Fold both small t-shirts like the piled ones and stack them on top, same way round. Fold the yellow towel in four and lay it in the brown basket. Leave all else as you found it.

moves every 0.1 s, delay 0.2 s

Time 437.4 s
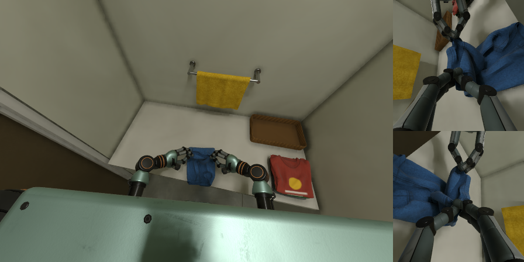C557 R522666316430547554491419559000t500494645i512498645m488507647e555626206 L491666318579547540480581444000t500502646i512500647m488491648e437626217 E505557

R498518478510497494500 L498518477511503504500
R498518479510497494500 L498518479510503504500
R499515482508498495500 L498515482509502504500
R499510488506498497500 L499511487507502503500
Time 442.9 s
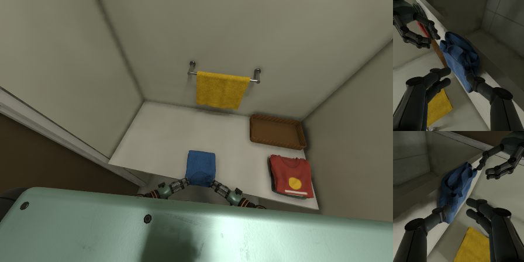C557 R525683286433536565444418488028t500477646i512522646m488522647e558615185 L482683290578536551448583522028t500523645i512478646m488478647e430615198 E505557

R506493494 L493493496
hold
hold
hold
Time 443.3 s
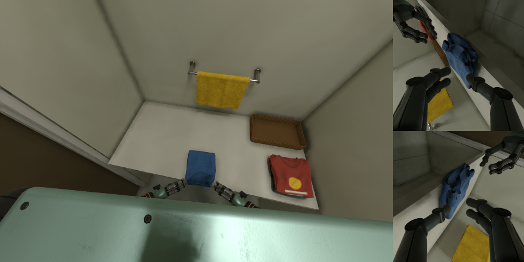C557 R529680283433536565444418488028t500477646i512522646m488522647e563612181 L478680288578536551448583522028t500523645i512478646m488478647e425612195 E505557

hold
hold
B496505500
B488513500
B480523500
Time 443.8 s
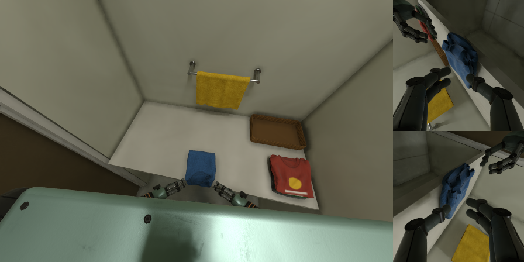C557 R529680283433536565444418488028t500477646i512522646m488522647e563612181 L478680287578536551448583522028t500523645i512478646m488478647e425612195 E505557

B472532499
L495499496 B466539499
B460545500
B456549500
